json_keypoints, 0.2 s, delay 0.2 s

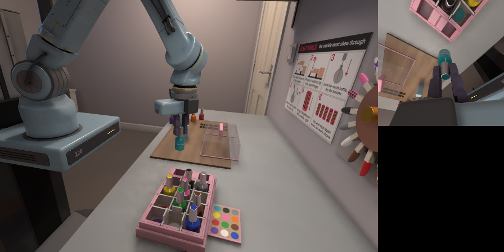R 515 -30 149, 0 0 -100, -70 -71 0, 14. Base. Camera 604 -494 342, -14 92 -36, 98 18 6
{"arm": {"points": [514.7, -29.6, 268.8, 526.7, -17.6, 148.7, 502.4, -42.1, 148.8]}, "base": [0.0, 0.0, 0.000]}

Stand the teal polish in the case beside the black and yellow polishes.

{"arm": {"points": [519.6, -104.2, 254.7, 526.6, -97.6, 134.7, 512.3, -112.0, 134.8]}, "base": [0.0, -0.1, 0.000]}
